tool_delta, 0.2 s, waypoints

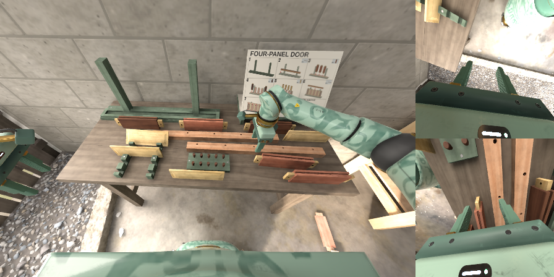R 202 475 353, 1 100 0, 1 0 100, 62. L -441 351 143, 0 100 -1, 19 -1 -98, 54. Base. Head 0 51. Camera 601, 0 79 62, 100 0 0

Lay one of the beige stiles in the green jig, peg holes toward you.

R502496496499500500500 L497504499501500500500 B519514490 E499499
